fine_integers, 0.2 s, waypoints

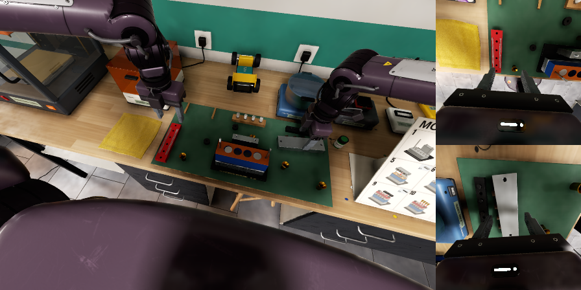R 533 -203 828, 0 0 -100, -99 -13 0, 70. L 424 242 946, 0 0 -100, 0 -100 0, 57. Base. Camera 121 17 1358, 50 12 -86, 24 -97 0
53338,-20328,82793,23652,-20677,0,7040,42406,24218,94560,31404,-42,19,5733,0,0,0

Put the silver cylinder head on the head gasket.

53472,-20395,81321,23651,-20675,-15,7041,42423,24180,94549,31408,-32,13,5733,2,21,4
